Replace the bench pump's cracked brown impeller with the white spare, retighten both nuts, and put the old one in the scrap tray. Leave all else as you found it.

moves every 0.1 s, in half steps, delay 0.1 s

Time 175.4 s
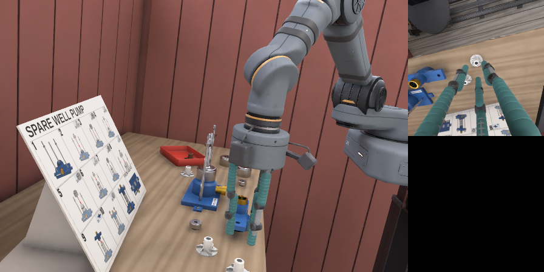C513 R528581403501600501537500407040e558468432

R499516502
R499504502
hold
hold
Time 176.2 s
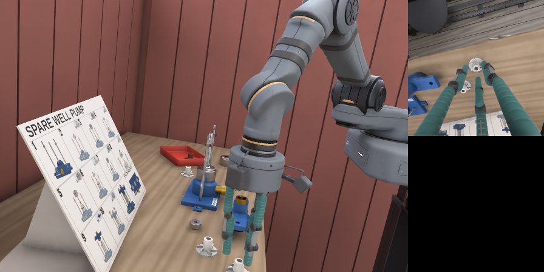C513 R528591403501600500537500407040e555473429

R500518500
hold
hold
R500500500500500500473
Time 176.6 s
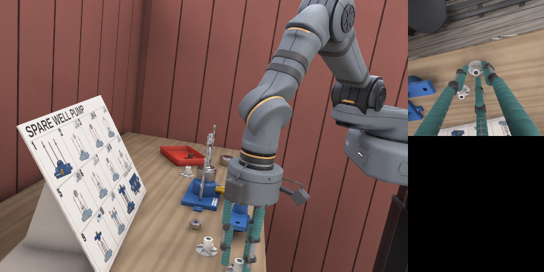C513 R528594403500600500537500407040e555474429

hold
hold
hold
hold
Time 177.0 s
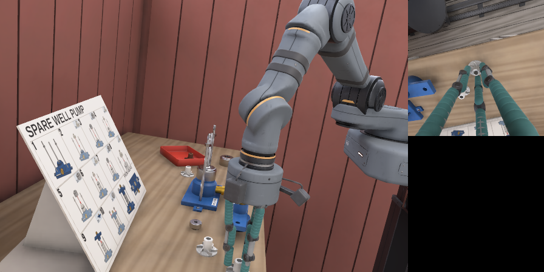C513 R528594403500600500537500407020e555474429

hold
hold
hold
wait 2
R500484500
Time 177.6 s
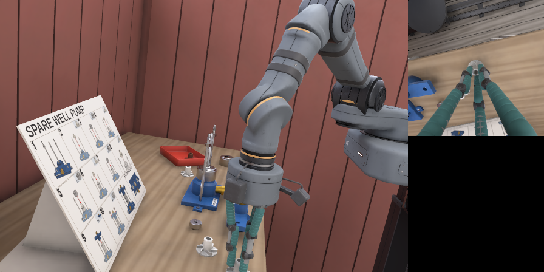C513 R528594403500600500537500407017e555474429

R500464500
R502440501
R501420503
R498404504
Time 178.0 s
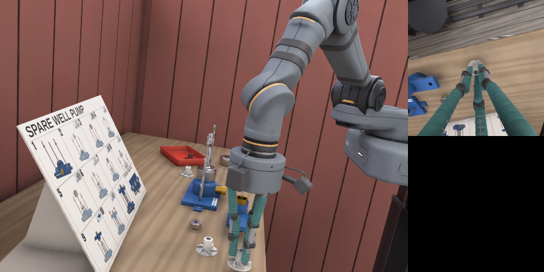C513 R528584403500600500537500407017e559466433

R497396510
R495396522
R493404539
R489412557
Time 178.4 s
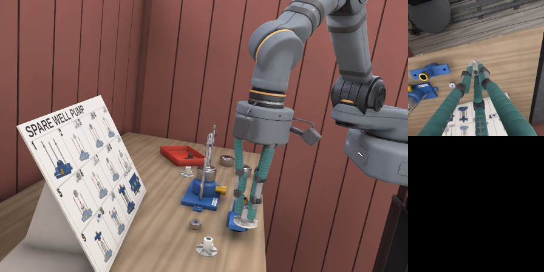C513 R528561407500600499537500407017e565455443

R483422572
R481436585
R481446594
R480458600
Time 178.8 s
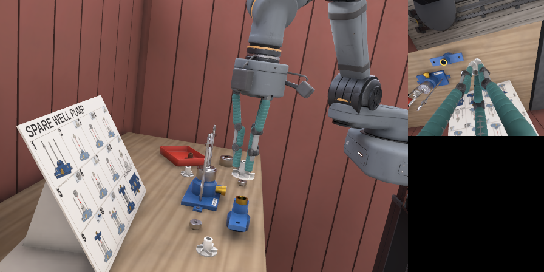C513 R524545423500600499537500407017e569448457

R479466604
R479474604
R478480605
R480486605
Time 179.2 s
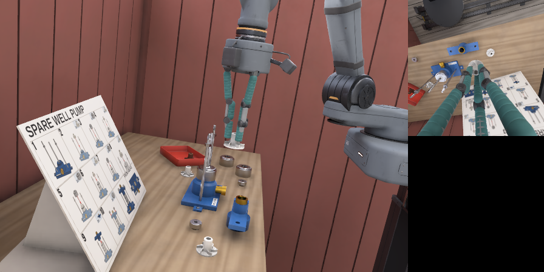C513 R520538446500600500537500407017e570445472

R480490606
R478494605
R478496605
R479498604
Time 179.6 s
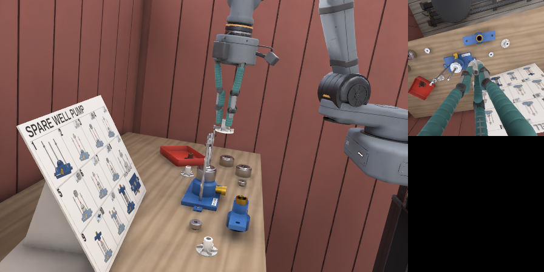C513 R515536469500600500537500407017e570444484

R480500602
R483510586
R488522563
R493532537
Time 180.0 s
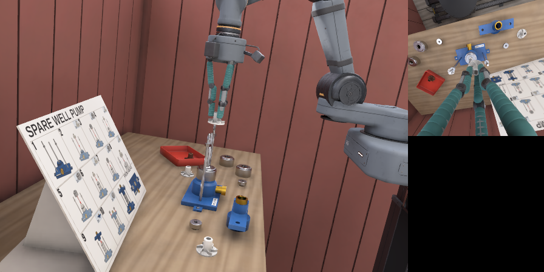C513 R512537490501600500537499407017e567445493

R495536518
R497528505
R500518500
R500516500
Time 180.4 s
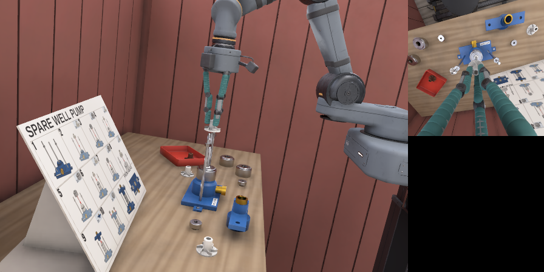C513 R511544493501600500537500407017e564446494

R500514500499500502500
R500508500
hold
hold
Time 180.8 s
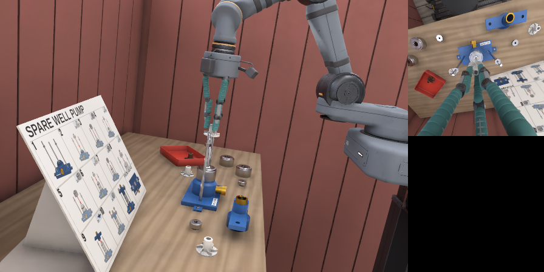C513 R511546494500600500537500407017e564446494

R500512500
R500528500
R500544500
R500554500
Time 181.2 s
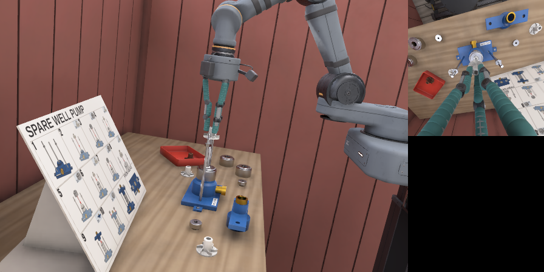C513 R511552493500600500537500407017e561448494

R500562500
R500560500
R500552500
R500540500
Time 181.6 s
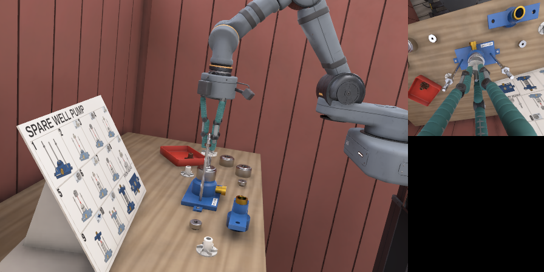C513 R511564493500600500537500407017e555452494

R500530500
R501524498
R501514498
R500504500
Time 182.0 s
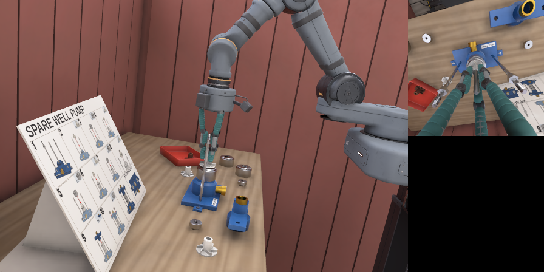C513 R511570493500600500537500407017e552454494

hold
hold
R500502500500500500516
hold
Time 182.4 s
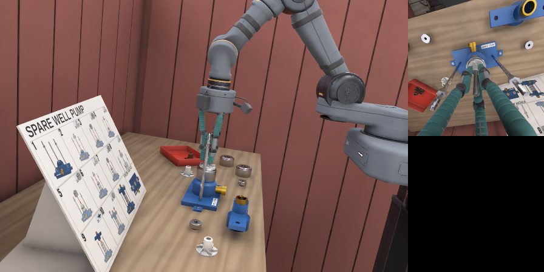C513 R511570493500600500537500407018e552454494

hold
hold
hold
hold
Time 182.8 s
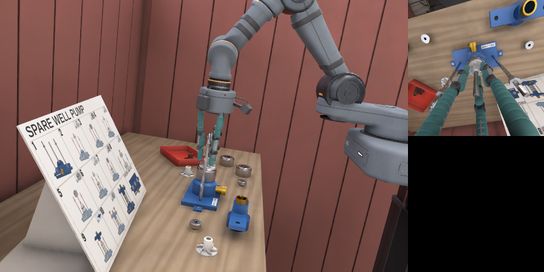C513 R511571493500600500537500407033e552454494

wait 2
R500482500
R500464500
R500440500
R500422500
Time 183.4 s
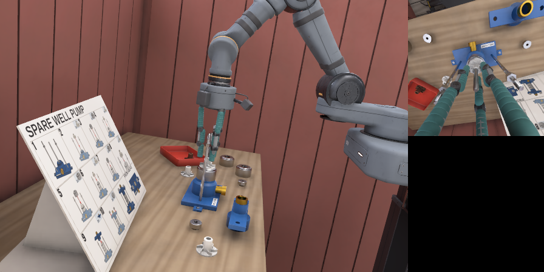C513 R511565493499600500537500407033e556451494

R500412500501500498500
R502410505
R506420528
R514436556500500500540
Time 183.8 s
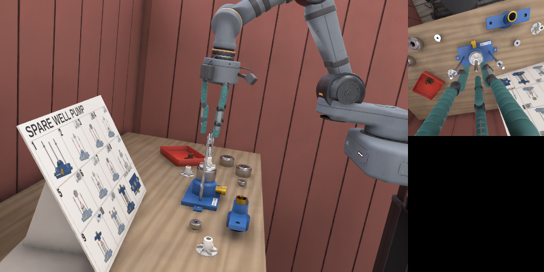C513 R511546494499600500537500407033e566446496

R522466581498500499540
R526490599499500497540
R526504603501500498539
R527506601
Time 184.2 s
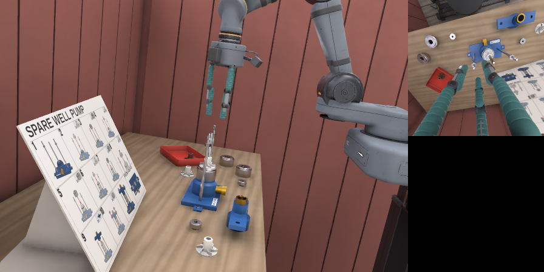C513 R516539513500600500537500407051e571444506

R527508601
R528510604
R526516603
R525520600
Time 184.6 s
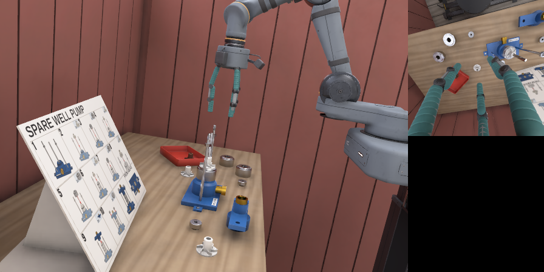C513 R522541535500600500537500407078e573445518

R526526599
R527532597
R524540593
R522548590
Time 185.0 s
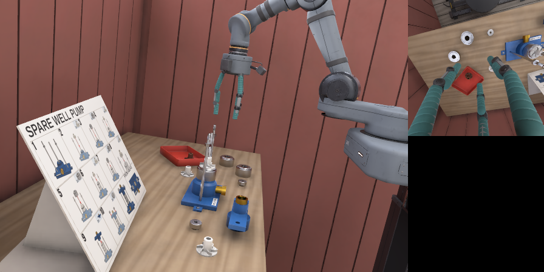C513 R529549560500600500537500407078e573449531

R520562580
R518572570
R516584557
R511590544
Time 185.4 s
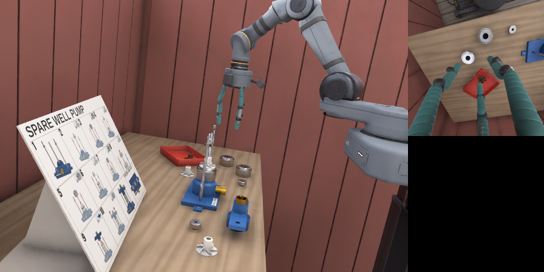C513 R533562574500600500537499407078e569456545

R505588525
R502580510
R500560500
R498538499
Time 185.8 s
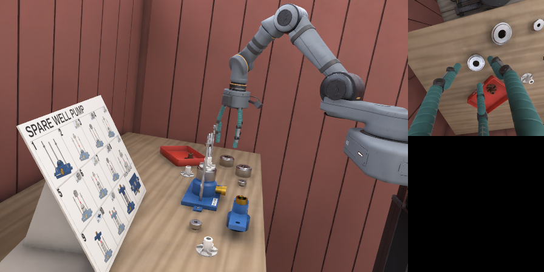C513 R534581579501600500537499407078e564465552

R498516499
hold
hold
hold
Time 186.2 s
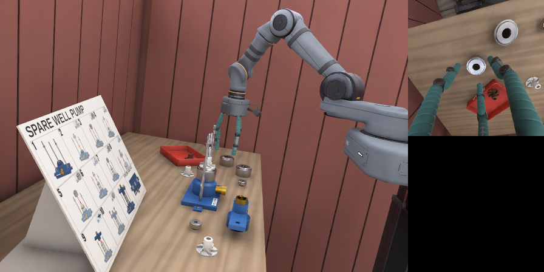C513 R534584579500600500537500407078e563466553

hold
R500512500
R500526500
R500536500
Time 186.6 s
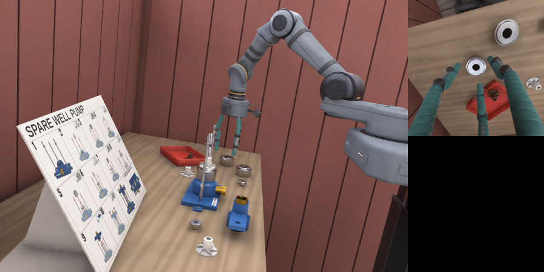C513 R534587579500600500537500407077e562468553

R500540500
R500532500
R500522500
R500512500
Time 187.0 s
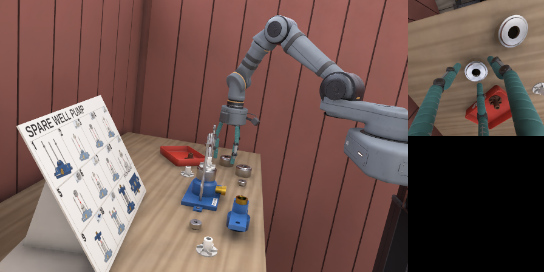C513 R534594579500600500537500407078e559473555

hold
hold
R500498500500500500474
hold
R500500500
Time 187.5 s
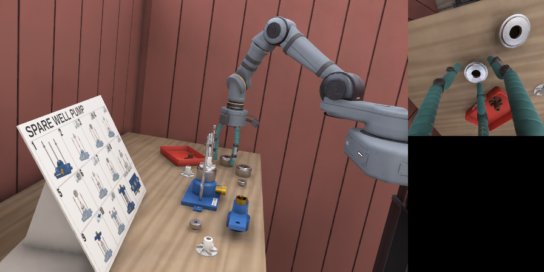C513 R534595579500600500537500407071e559473555

hold
hold
hold
hold
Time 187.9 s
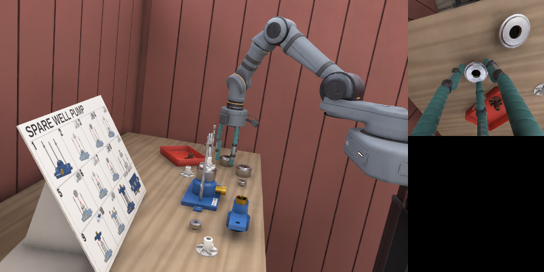C513 R534595579500600500537500407057e559473555

hold
R500486500
R500466500
R500440500
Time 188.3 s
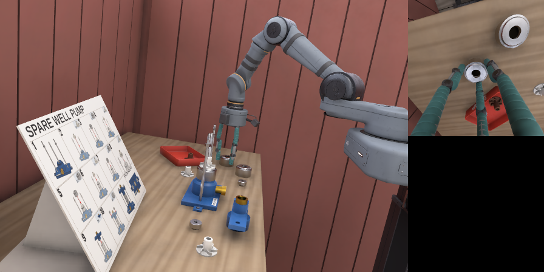C513 R534593579500600500537500407056e561470554

R501418498
R500402496
R497396492
R495398479
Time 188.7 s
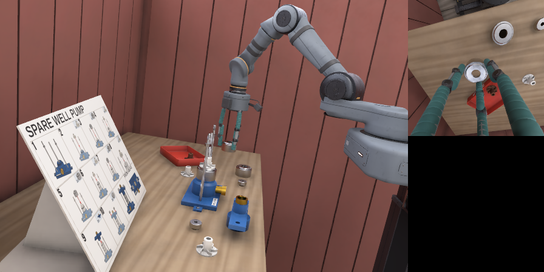C513 R534571578500600501537501407056e568459548

R491402464
R484410447
R479422431
R476436418
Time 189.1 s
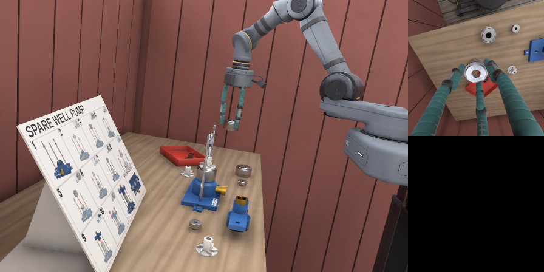C513 R531553570499600501537501407056e573450536

R477446409
R475456404
R474464401
R475472400
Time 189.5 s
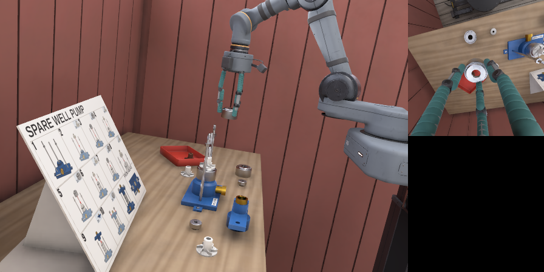C513 R526542550500600501537501407056e574445522

R473478399
R471484398
R473488399
R472492396
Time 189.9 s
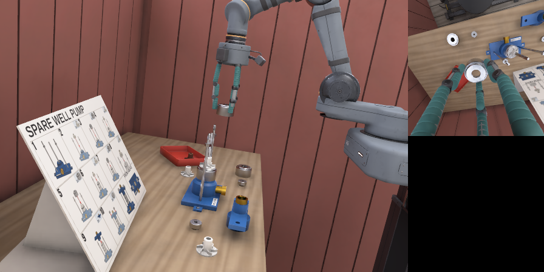C513 R520537527500600501537501407056e573444510

R474494397
R472498396
R473504399
R479528418
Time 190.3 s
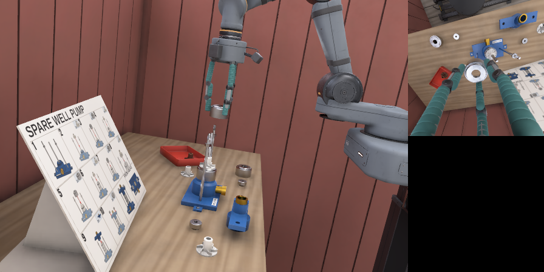C513 R514537504500600501537501407056e569445499

R485556441
R490572470
R497574492
R501576503
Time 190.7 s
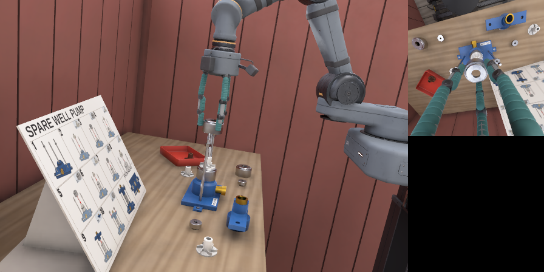C513 R510551493500600500537500407056e561448494

R503574504
R501566503
R501552503
R501538503
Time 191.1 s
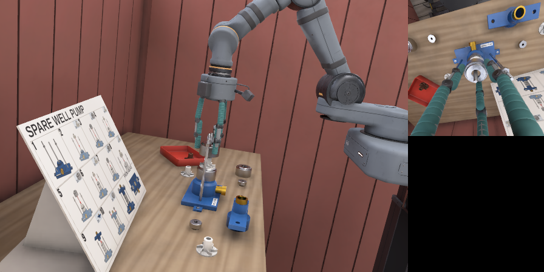C513 R511566493500600500537500407056e554452494

R501528503
R502514501
hold
R500498500
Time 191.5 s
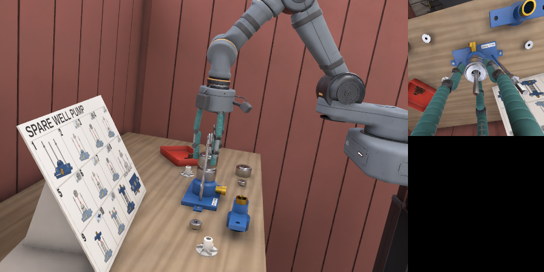C513 R511570493500600500537500407056e552454494

hold
R500500500
R500510500
R500516500
